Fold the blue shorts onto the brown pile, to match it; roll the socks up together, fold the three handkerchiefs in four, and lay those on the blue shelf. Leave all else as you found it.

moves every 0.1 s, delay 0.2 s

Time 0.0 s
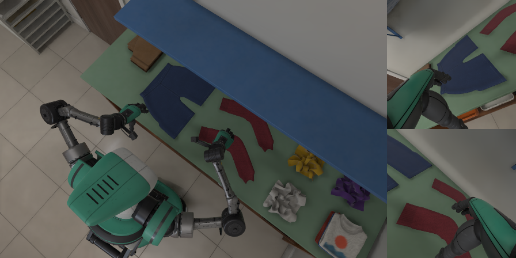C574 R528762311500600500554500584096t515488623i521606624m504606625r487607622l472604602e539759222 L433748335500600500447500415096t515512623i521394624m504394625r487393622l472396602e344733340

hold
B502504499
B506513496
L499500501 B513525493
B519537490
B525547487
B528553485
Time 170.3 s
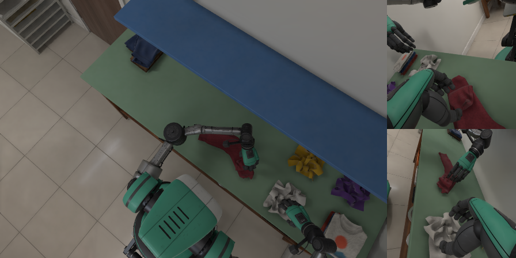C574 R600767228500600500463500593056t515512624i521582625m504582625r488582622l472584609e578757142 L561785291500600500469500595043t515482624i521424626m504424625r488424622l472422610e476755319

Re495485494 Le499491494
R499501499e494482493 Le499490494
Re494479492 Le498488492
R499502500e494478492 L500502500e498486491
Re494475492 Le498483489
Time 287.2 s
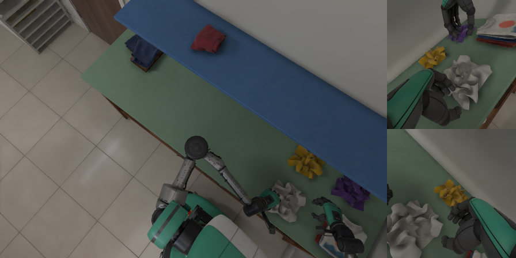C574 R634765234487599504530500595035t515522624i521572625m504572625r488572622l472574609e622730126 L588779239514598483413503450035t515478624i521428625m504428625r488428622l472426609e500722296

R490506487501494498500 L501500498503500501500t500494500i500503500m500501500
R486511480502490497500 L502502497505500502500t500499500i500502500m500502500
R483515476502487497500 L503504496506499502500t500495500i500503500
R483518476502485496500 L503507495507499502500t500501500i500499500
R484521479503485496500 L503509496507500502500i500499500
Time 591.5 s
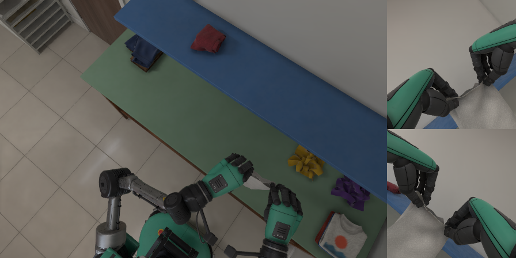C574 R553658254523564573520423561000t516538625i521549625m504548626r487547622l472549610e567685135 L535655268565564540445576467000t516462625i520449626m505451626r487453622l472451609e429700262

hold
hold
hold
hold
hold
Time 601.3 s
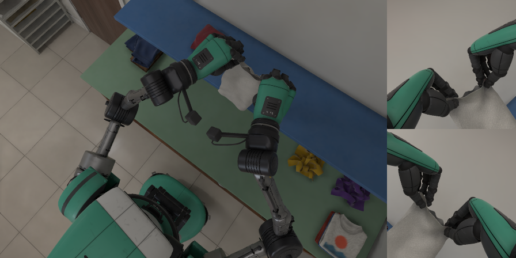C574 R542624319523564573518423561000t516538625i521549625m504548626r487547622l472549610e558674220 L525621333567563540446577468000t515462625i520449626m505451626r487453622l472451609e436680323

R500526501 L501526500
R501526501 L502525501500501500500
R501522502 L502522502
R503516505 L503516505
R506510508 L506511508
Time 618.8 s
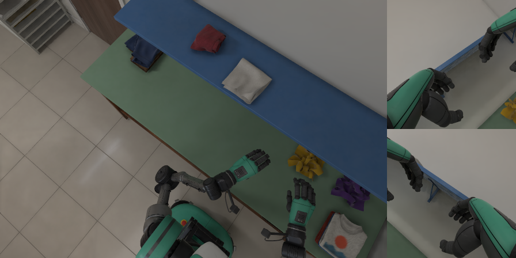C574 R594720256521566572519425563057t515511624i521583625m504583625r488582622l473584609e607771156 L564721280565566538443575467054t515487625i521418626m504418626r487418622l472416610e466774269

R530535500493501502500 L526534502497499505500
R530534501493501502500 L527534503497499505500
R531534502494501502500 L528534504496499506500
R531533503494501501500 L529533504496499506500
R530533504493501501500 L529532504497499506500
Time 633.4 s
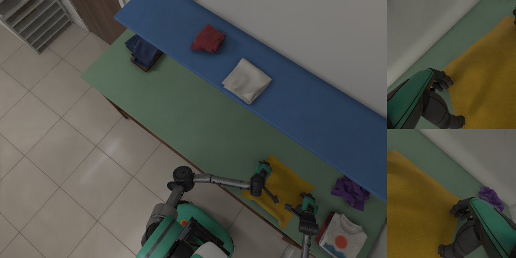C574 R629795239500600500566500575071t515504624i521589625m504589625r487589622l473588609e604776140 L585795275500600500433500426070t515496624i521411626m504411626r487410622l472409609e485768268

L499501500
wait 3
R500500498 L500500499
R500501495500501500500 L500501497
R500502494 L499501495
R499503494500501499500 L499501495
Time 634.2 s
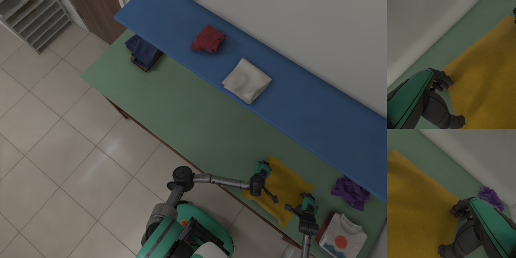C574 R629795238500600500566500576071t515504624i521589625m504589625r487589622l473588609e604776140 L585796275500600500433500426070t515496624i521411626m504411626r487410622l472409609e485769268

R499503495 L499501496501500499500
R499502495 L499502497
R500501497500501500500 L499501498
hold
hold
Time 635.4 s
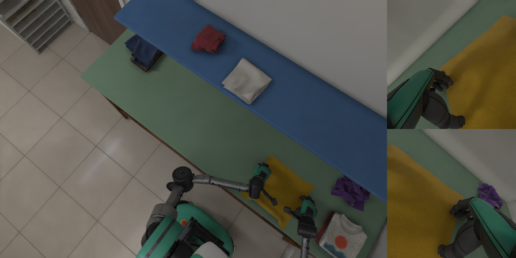C574 R629797235501600501567499574071t515504624i521589625m504589625r487589622l473588609e604777136 L584797273501600501433501426070t515496624i521411626m504411626r487410622l472409609e485770268

R500503500 L500503500
R500503500 L499503500
R500503500 L499503500
R500504500 L500504500
hold
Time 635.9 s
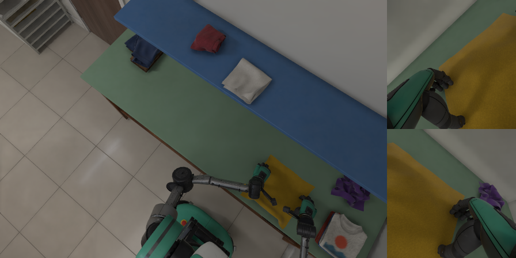C574 R629799235501600501567499574071t515504624i521589625m504589625r487589622l473588609e603777136 L584799273501600501433501426070t515496624i521411626m504411625r487410622l472409609e484771267

hold
Rt499501501
hold
Rm500501501
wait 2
R500504499t500503500i500494500m500495500r500495500l499497500 Lt500494500i500504500m500505500r501505500l501505501
Rl499497500
R500503500i500495500r500495500l499499499 Li500504500l500505500
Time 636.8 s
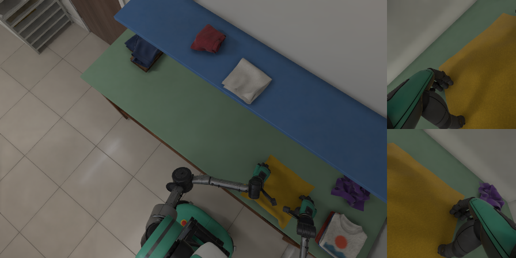C574 R629799235501600501567499574070t515504625i521589625m504589625r487589622l473588609e603777136 L584799273501600501433501426070t515496624i521411626m504411625r487410622l472409609e484771267

Rt500504500i500495500m500495500r500495500l500502498 L500503500t500494500i500504500r500505500l500504500
Ri500495500m500495500r500495500l499503498 Lt500494500i500505500l500503500
R500504500i500495500r500495500l499505498 Lt500494500i500505500m500501500r500505500l500504500
Rt500505500i500495500m500495500r500495500l499508498 Lt500494500i500505500r500505500l500504500
Ri500495500r500495500 Lt500493500i500505500r500505500
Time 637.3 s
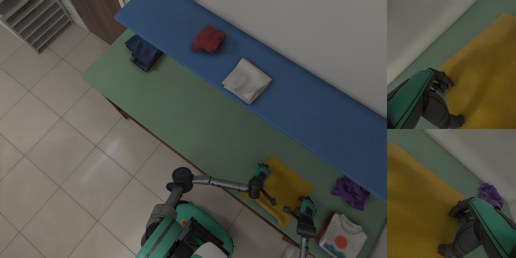C574 R629799235501600501567499574064t515505625i521581625m504587625r487581622l473582611e603777136 L584799273501600501433501426064t515494624i521417626m504411625r488418622l473417609e484771267

R500503500i500495500m500495500r500495500 L500504500i500505500r500505500l500504500
Rt500506500i500495500r500495500 Li500505500m501500500r500505500
R500504500i500495500m500495500r500495500 Lt500498500r500505500l500504500
Rt500506500i500495500m500495500r500495500 Li500506499r500506500l500504500
Ri500495500r500495500 Lr500506500l500504500
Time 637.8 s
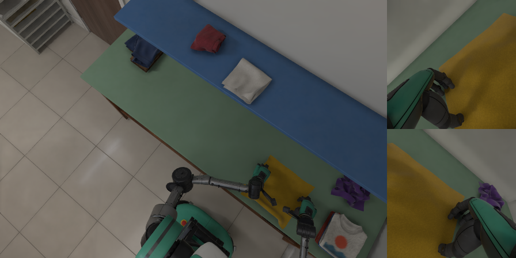C574 R629799235501600501567499574058t515506624i521573625m504585626r487574622l472590609e603777136 L584799273501600501433501426060t515492624i521421626m504411625r488425622l473423609e484771267

Ri500495500m500495500r500495500 Lr500506500l500504500
Rt500506500i500495500m500499500r500495500 Li500504500r500506500l500504500
Ri500495500r500494500 Lr500506500l500505500
Rt500506500i500495500r500494500 L500503501i500503500r500506500l500505500
R500503500t500507500i500494500r500494500 Li500504500r500506500l500505500
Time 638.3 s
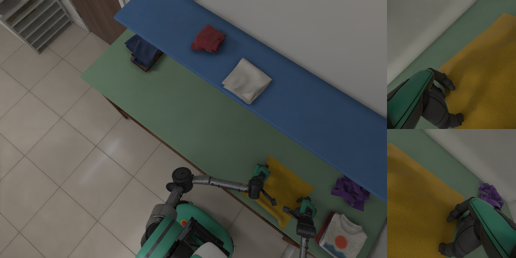C574 R629799235501600501567499574053t515507624i521565625m504585626r487566622l472590609e603777136 L584799273501600501433501426057t515491624i521428625m504410625r488434622l473429609e484771267

Rt500507500i500493500r500494500 Lr500506500l500505500
R500504499t500506500i500498499r500494500 L500504500i500504500r500506500l500506500
Rt500506500r500494500 Li500504500r500506500l500506500
Rt500505500r500494500 Li500505500r500506499l500506500
Rt500505500r500494500 L500503500r500506499l500506500
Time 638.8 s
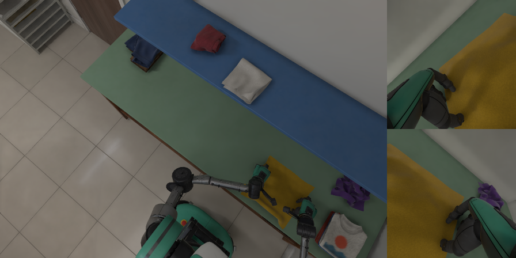C574 R629798236501600501567498574043t515516624i521562627m504584626r487556622l472590609e603777136 L584799273501600501433501426056t515492624i521431625m505411625r488444622l472437610e484771267

Rt500505500r500494499 L500504500t501490500i500504499m499502500r499489501l499492500
Rt500506500 Lt501478498i499510497m500506500r500478500l500483500
Lt502467494i499516495m500509499r500480500
Rt500507500 Lt503464492i499515495m500510499r500491499l501493499
R501503501t500507499i500498500m500498500r499510501 Lt502476493i500512497m500512499r500502500l501502499
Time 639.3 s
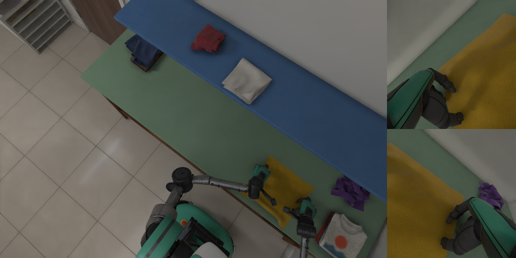C574 R629799235501600501567499574040t515519625i521561625m504584626r487547621l472590609e603777136 L584799272501600501433501426048t515488624i521436625m504413625r487439622l471435610e484771267

Rt501519496i499492498m500495499r500520500 Lt501488496i500509498m500513499r500507500l500506500
R500500500500500500500t502531491i499486495m500491498l501499500 L500500500500500500500t499515506i501491504m500498501r500502500l500502500
R500500500t503531489i499485494m500490498r501510500 Lt499511506i500496503m500495501r500505500l500505500
Ri499489496m500491499r500501500l500499500 L500500500t499508505i500498503r500505500l500505500
Rt502513495i499490497m500494500r500497500l500498501 Lt499500502i500502501
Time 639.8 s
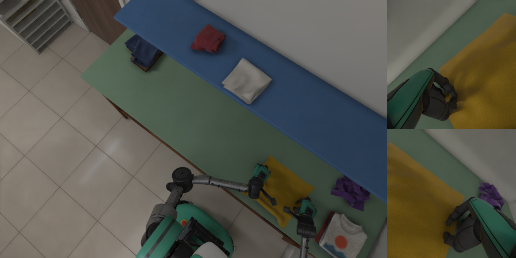C574 R629799235500600500567500574009t516541620i520551622m504578624r487565621l472589609e603777136 L585799273501600501433502426015t516463622i521444624m504422624r487434622l472431609e484771267

Ri500489496r500496500 Lt499497500i500505500r500506500l500505500
Rt503514495i500487495m500496499r500496500 Lt500496500i500506500r500505500l500505500
Rt503513495r500496500l500501500 Lt500495500i500506500r500506500l500505500
Rt500486505i500504502m500502502r500499500l500502499 Li500506499r500506500l500505500
Rt500490505i501500502m500499503r500495500l500499499 Lt500494500r500506500l501505500
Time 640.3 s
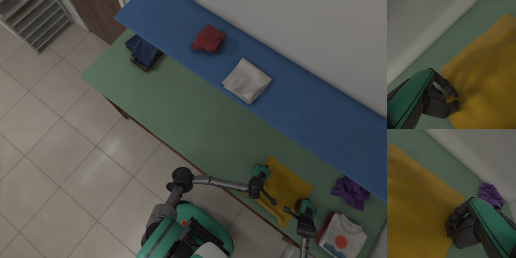C574 R629799235500600500567500574001t515545619i521552624m504569624r488562621l472587610e603777136 L585799273501600501433502426017t515465625i521447626m504417625r487442622l472439609e484771267

Rm500498502l500498499 Lt500493499r500506500l501505500
R500498500t500488501i500516500m500498500r500509500l500487500 L500501501t500510499i501485501m500516500r500488500l500489500
R500496500t500484500i500524499m500506499r499517501l500493499 L500498501t500519497i500478500m500512500r500481500l500482500
R501491501t500480500i499525499m500512500r500520500l500501499 L500493501t500527496i500475500m500503499r500476500l500478500
R500487500t500487500i500515499r500514500 L500486500t500522498i499480500m500492500r501487500l500485500
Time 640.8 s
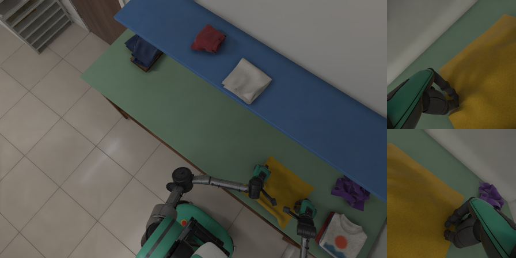C574 R629798235500600500567500574019t515530624i521560626m504568625r488562622l472578610e603777136 L584799273501600501433501426016t515466625i522445626m504425626r487443622l472439610e484771267

R499484500i500505500 L500484500t500509500r500489499l500490500
R500486500 L500485500t500500502i500495500
R500488500 L500489500m500499500
R500492500 L500492500t500497501
R500495500 L500495500
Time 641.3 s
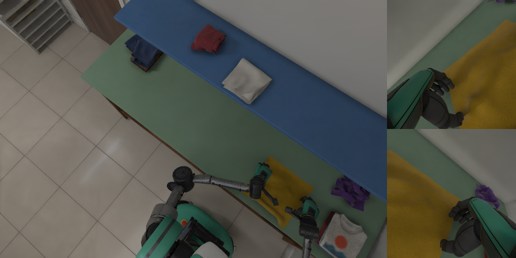C574 R629792235500600500567499574051t515514624i521580625m504579626r487580622l472582609e605775138 L585792273501600501433502426053t515488624i521421626m504420625r487421621l472418610e486768268

R500497500
hold
hold
hold
B496499500
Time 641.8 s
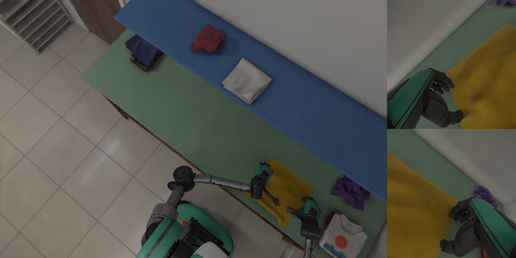C574 R629790235500600500567500574051t515514624i521580625m504579626r487580622l472582609e605775138 L585790273501600501433502426050t515486625i521420626m504420625r487420621l472418610e486768268

B485496500
B470493501
B456490501
B447488501
B445487501
B448487501
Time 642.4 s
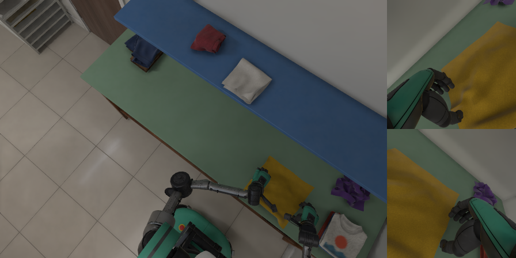C574 R625790226500600500567500574051t515514624i521580625m504579626r487580622l472582609e601775129 L580791264501600501433501426050t515486625i521420626m504420625r487420621l472418610e481768258

B457489501
B470493501
hold
hold
hold
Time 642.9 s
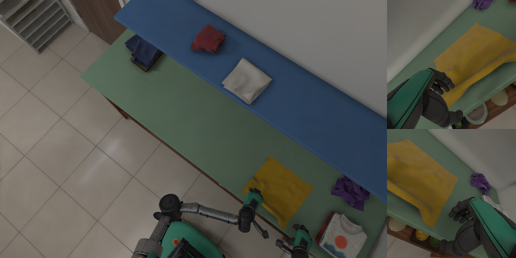C574 R614789203500600501567499574051t515514624i521580625m504579626r487580622l472582609e591775107 L569790241501600502434502425050t515486625i521420626m504420625r487420621l472418610e471768236

hold
R499498498
hold
hold
hold
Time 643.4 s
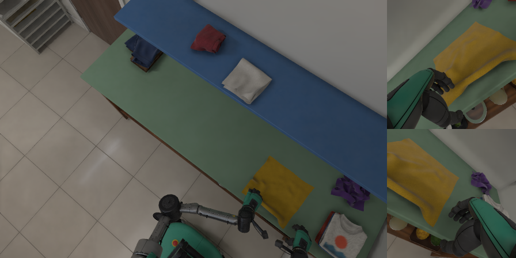C574 R614790203500600500567500574051t515514624i521579625m504579626r487580622l472582609e590775106 L569790241501600501434502425050t515486625i521420626m504420625r487420621l472418610e470768236

hold
hold
hold
R497500503499499501500 L497500505499500501500
R493500508497497502500 L494500510497500502500
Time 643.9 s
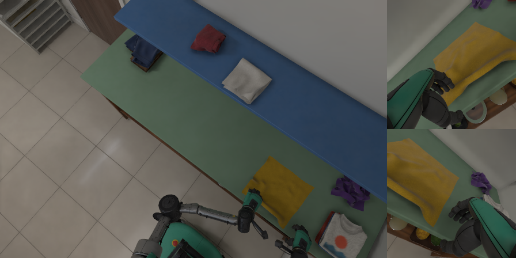C574 R614790203500600500567500574051t515514624i521579625m504579626r487580622l472582609e590775106 L569791241501600501434502425050t515486625i521420626m504420625r487420621l472418610e470768236

R490501512496495503500 L491500516495499504500
R489502513495493504500 L491501518495499505500
R490503512495493504500 L492502517495499505500
R491504510495494504500 L495503513495500504500
R494508507 L497507509497500503500
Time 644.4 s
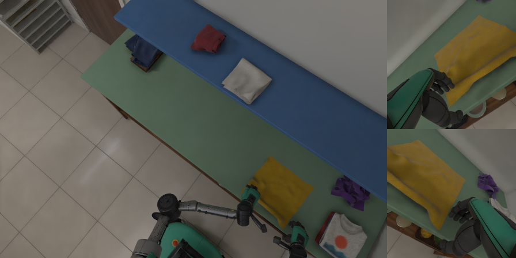C574 R610791207496600495562506578051t515514624i521579625m504579626r487580622l472582609e590775112 L566791246496600496434494425050t515486625i521420626m504420625r487420621l472418610e469767237

R495511504 L498510505
R497512502 L499512502
R498509501500500500500 L500509501
L500505501
hold
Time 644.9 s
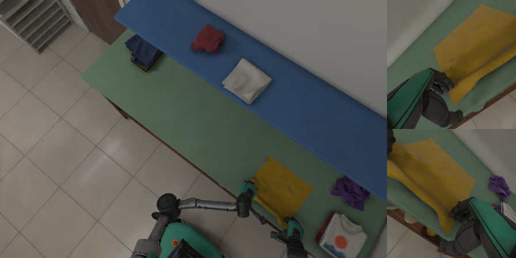C574 R607795211493599490557512581051t515514624i521579625m504579626r487580622l472582609e589776116 L564795250492599491435488425050t515486625i521420626m504420625r487420621l472418610e469767237

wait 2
R500500500
R500501500 L500501500
R500502500 L500502500
R499502499 L500502499
R499502499 L500501499
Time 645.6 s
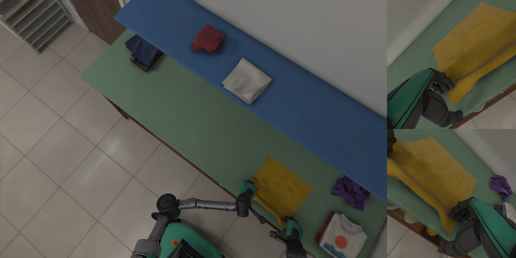C574 R607796211493599490557512581051t515514624i521579625m504579626r487580622l472582609e589776116 L564796251492599491435488425050t515486625i521420626m504420625r487420621l472418610e468767237

L500501499
R500501500 L499502500
R500501500 L499502500
R500502500 L499502500
hold
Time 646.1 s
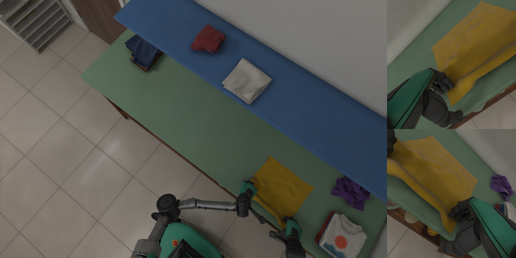C574 R606797211493599490557512581051t515514624i521579625m504579626r487580622l472582609e589776116 L564798251492599491435488425050t515486625i521420626m504420625r487420621l472418610e468768236

R500501499
hold
R500501500
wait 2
R499501499 L499502499
R499501498 L498501497
R498501497m501501500 L496501495i499501500
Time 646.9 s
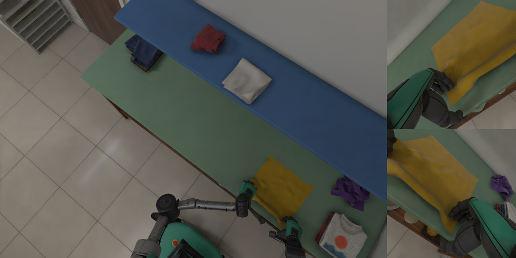C574 R606798211493599490557512581051t515514624i521579625m504579625r487580622l472582609e589777116 L564798251492599491435488425051t515486625i521420626m504420625r487420621l472418610e468768236

R497501495 L495501493m499501500
R496501494 L494501492m500501500
R496501494m500498500 L493501492
R496501494 L493501492i500504500
R495501494m500497500 L493500492
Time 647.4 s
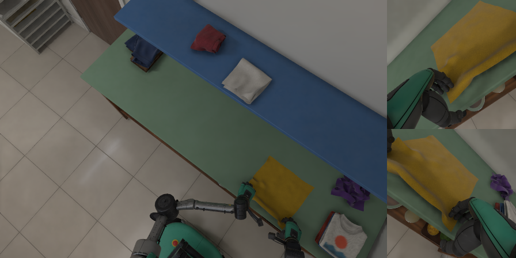C574 R605798209493599491557511581053t515514624i521580625m505582625r487580622l472582609e589777114 L562798248493599492435489425051t515486625i520418626m504421625r487420621l472418610e466769236

R495501494m500496500 L494500492i501505499
R496501494 L494501492
R496501494 L494500492
R496500494 L493500492
R496501494m499497500 L493500492
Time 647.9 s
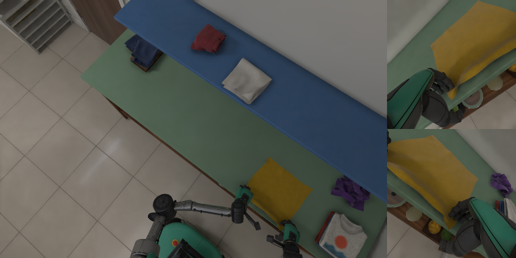C574 R604798206493599491557511581051t515514624i521580625m504580625r487580622l472582609e589777111 L559798244492599491435489425050t515486625i521422625m504420625r487420621l472418610e464770236

R496501495i500499500 L494500493
R496501495m500501500 L494500493i500500501m499500500
R497501495i500496500 L495500493
R497501495m500502500 L496501495
Rm500501500 L497501496m500499500
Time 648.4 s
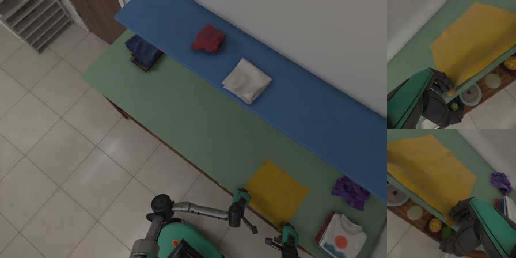C574 R602798204493599491557511581052t515514624i521582626m504579625r487580622l472582609e588777109 L555798240492599491435489425050t515486625i521421625m504421625r487420621l472418610e461772236

R499501498i499495499 L497501497
hold
hold
R500500499i500498500
Ri501500500
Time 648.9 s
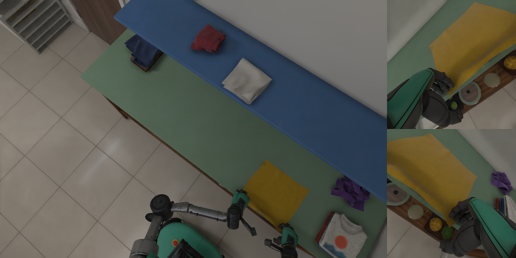C574 R601798203493599491557512581050t515514624i520578625m504580625r487580622l472582609e588778108 L554798239493599492435489425051t515486625i521419626m504420625r487420621l472418610e460772236

R500499500i501502501 L500499500i499504499
R500496500 L500496500
R501493501 L501492501499500501500
R502491503i500501500 L502490502i500500501
R503492505 L504491505499500500500i500498501
R504495507 L508494509
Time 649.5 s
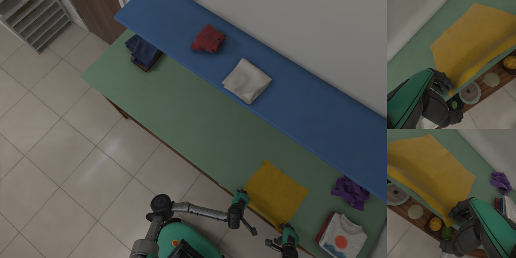C574 R601796203493599490557512581051t515514624i521579626m504580625r487580622l472582609e589777108 L555796240492599491435487425050t515486625i520423625m504420625r487420621l472418610e461772236

R504498507 L509498510
R503501506 L507501507
R501504503 L503504503
R500506501 L501508501
R500508500 L500510500
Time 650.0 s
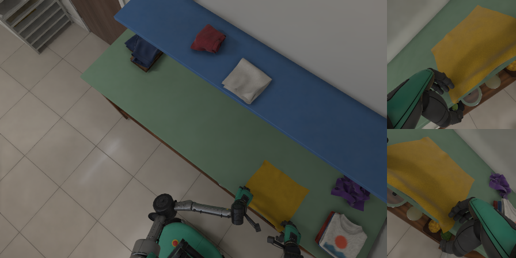C574 R603795206493599490557512581051t515514624i521579625m504580625r487580622l472582609e589776112 L558794243492599490435487425050t515486625i520421626m504420625r487420621l472418610e464770237

R500508500 L500509500
R500505500 L500506500
hold
R500501499499500500500 Li501499500
Lm501500500
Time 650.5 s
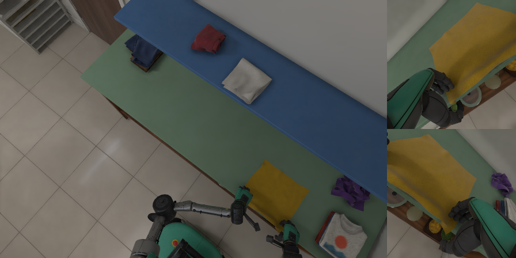C574 R603798206493599490557512581051t515514624i521579625m504579625r487580622l472582609e588777111 L558798243492599490435487425050t515486625i520421626m504420625r487420621l472418610e463771236

hold
L499502499
R500502499 L499502498
R499502498 L498501497i500499500
R498501497 L497501496
R498501497i499499500 L496501495
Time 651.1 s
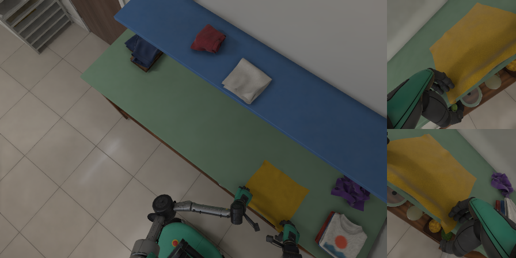C574 R603798206493599490557512581051t515514624i521580625m504580625r487580622l472582609e588777112 L558798243492599490435488425051t515486625i521420625m505420625r487420621l472418610e463771236

R498502496 L496501495
R498501496i499497500 L495501495i500503500
R498501496i500496500 L495501495i500504499
R498501496i500495500 L496501495i500505499
R497501496 L497501496
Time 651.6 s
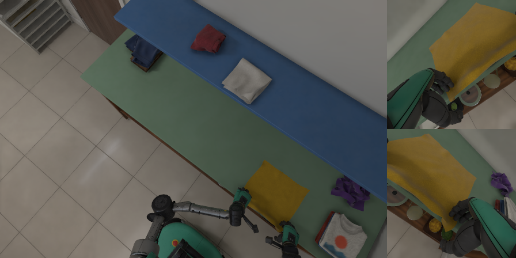C574 R602798205493599490557512581053t515514624i521582625m504580625r487580622l472582609e588777110 L556798241492599490435488425052t515486625i521417625m505420625r487420621l472418610e462772236

L497501496i500501500m499501500
R498501498i500496500 L497501497i500499501m499502500
L498501498m499503500
Ri500496499
L499501499m500504500
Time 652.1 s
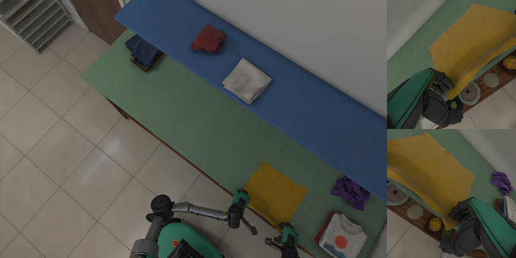C574 R602798204493599490557512581052t515514624i521580626m504580625r487580622l472582609e588777109 L555798240492599491435488425051t515486625i521421625m504418625r487420621l472418610e461773236

hold
Ri500502500 Lm500501500
Ri500503501 Lm500499500
Rm500498500e494506502
Re484517508
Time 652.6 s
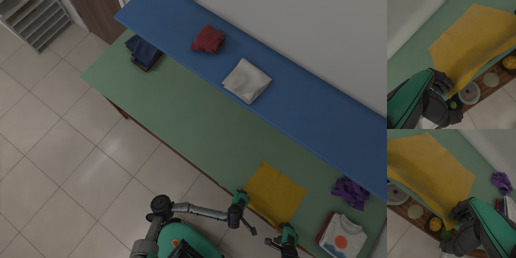C574 R601798204493599490557512581051t515514624i521578625m504581625r487580622l472582609e588777109 L555798239492599490435488425050t515486625i521420625m504422625r487420621l472418610e461773235

Re475524513
R500500500e471526517
Ri501501500m500501500e470524518
Re468521520
Re467518521 Li500501500
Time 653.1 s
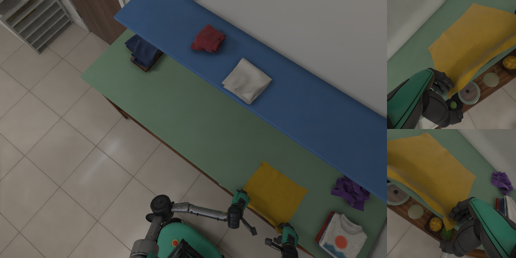C574 R601798203493599490557513581050t515514624i521579626m504579625r487580622l472582609e580786114 L555798239492599490435488425050t515486625i521420625m504421625r487420621l472418610e461773235

Re467515522
R499498500501500499500t500497500i500504500m500503500r500503500l500503500e472511519 L499498499500500500500t500503500i500498500m500497500r500497500l500497499
R499490499502500498500i500505500e488505508 L498491499502500499500
R498484497505500496500t500498500 L498485498505500496500
R496486495509499494500i500501500 L497486496509500493500
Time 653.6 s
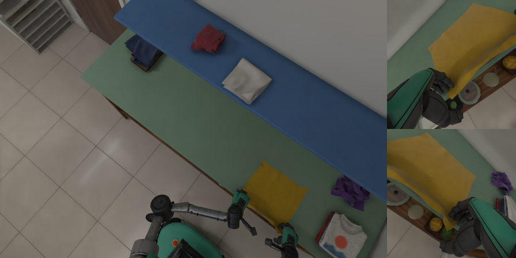C574 R601797203494599491557511581055t515512624i521582625m504582625r487582622l472585609e563795124 L554797239493599491435489425054t515488625i521419625m504419625r487418621l472416609e460773236

R494493493512499492500i500499500 L495492494511500491500
R494498492513499492500 L494497493512500490500
R494500492513499492500 L494500492512501490500
R494501492514499491500 L494501492512501490500
R493501492514499491500 L494502492512500489500
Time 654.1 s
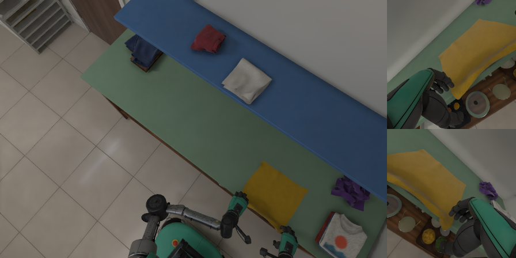C574 R599793201505600508556490582057t515511624i521583625m504582625r487583622l472585609e559798116 L553793238506599508435510425055t515489625i521418625m504418625r487417621l472415609e455774236

R494501492514499491500 L494502492512500489500
R494502492513500492500 L495502492512501490500
R494503493513500492500 L495502493512501490500e483503497
R495503493514499492500 L495503494512500489500e484502497
R496503494514499491500 L495503494512500489500
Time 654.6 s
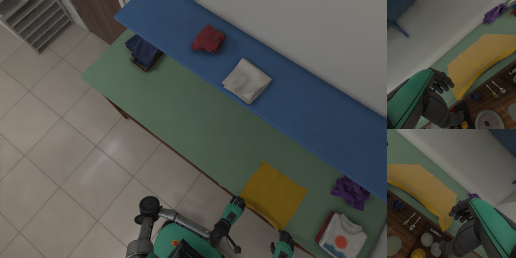C574 R597793198521593532551462577057t515511624i521583625m504582625r487583622l472585609e546801099 L551793235525592529438538431055t515489625i521418625m504418625r487417621l472415609e445777234

R496503494514499491500 L496504494511501490500
R496504495514499491500 L496504495511501490500
R497505496514499492500 L496504497512500489500
R497506497514499492500 L497505497512500489500
R497506497514499492500 L497507496512500489500
